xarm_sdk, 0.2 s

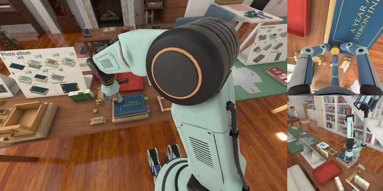R 399 308 924, 0 0 -100, -96 26 0, 32, tips 0 -24 147, 21 12 147, -21 12 146. Base. Head -10 55. Camera 49 197 1421, 57 -10 -82, -17 -98 0
arm.set_servo_cartesian([399.4, 307.9, 923.7, 179.8, -0.3, -105.4])
arm.set_gripper_position(193)
arm.move_thumb(0.0, -23.8, 146.8)
arm.move_index(20.8, 12.0, 146.6)
arm.move_middle(-21.1, 12.4, 146.1)
base.move(0.0, 0.0, 0.0)
head.move(-10.0, 54.9)

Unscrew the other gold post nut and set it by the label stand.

arm.set_servo_cartesian([399.4, 307.9, 923.7, 179.8, -0.3, -135.4])
arm.move_thumb(0.0, -24.5, 146.1)
arm.move_index(21.3, 12.1, 146.9)
arm.move_middle(-21.2, 12.5, 146.1)
